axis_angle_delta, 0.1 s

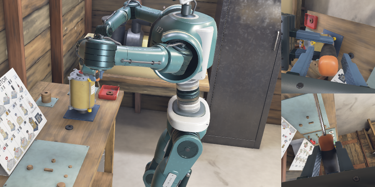R 372 -3 305, 0 70 -71, -100 0 0, 29. L 372 27 331, -1 -66 -75, 3 75 -66, 55. Base. Camera 78 1403 921, 6 -90 -43, -99 -10 7

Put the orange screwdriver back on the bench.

right position: 0.0 0.0 0.0; gripper: 0.0
left position: 0.1 2.7 2.9; rotation: 0.93 0.37 0.00 0.5
base: 0.0 0.0 0.0
